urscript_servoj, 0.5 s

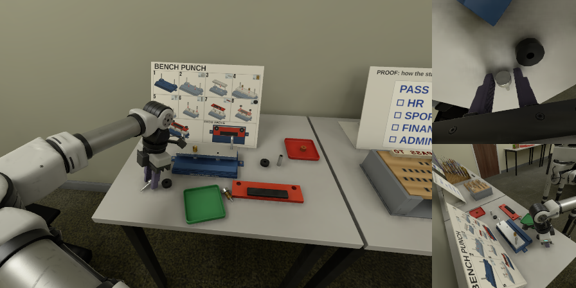R joints -74 105 97 103 81 98 14, 647 244 16, -24 21 -95, -66 -75 0, 29. Torso joints 494. Base. Head 5 40. Camera 255 7 515, 76 6 -64, 8 -100 0
servoj([-1.2990, 1.8353, 1.6966, 1.8019, 1.4181, 1.7040, 0.2489])
rq_move(187)
set_torso([0.494])
set_base([0.000, 0.000, 0.0000])
set_head([0.0798, 0.6987])

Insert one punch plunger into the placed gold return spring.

servoj([-1.3234, 1.8481, 1.6597, 1.8098, 1.3973, 1.6997, 0.2592])
rq_move(233)
set_base([0.000, 0.000, 0.0001])
set_head([0.0786, 0.6990])
